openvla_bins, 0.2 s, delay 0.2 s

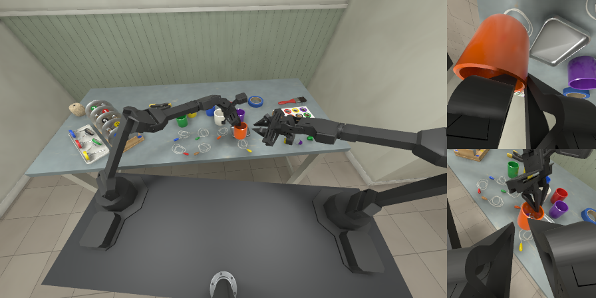R 140 -94 653, -60 -8 80, 40 -89 21, 20. L 87 -136 802, 59 41 69, -25 -73 64, 8. Camera 698, 0 -60 -80

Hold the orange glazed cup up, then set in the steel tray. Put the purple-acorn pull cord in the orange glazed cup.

129 129 128 128 128 128 76 130 109 149 139 111 107 0
